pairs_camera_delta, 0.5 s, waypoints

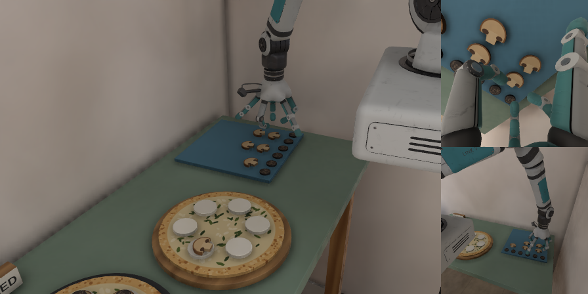R 164 -70 1214, 5 89 46, 66 -37 65, 48, tips 0 -32 132, 111 -36 131, 19 26 133, -19 26 133, -113 -36 129. Base. Camera 574, -5 -88 -47

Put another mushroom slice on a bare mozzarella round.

position x=+3 y=+39 z=+22 rotation rx=+0.4 ry=+0.0 rz=+0.0 grip=+1 thumb thumb_x=+0 thumb_y=+1 thumb_z=+0 index index_x=+2 index_y=-1 index_z=-2 middle middle_x=-1 middle_y=-1 middle_z=+0 ring ring_x=+0 ring_y=+0 ring_z=+0 little little_x=+0 little_y=+0 little_z=+0 | base forward=+0 left=+0 turn_left=+0.0
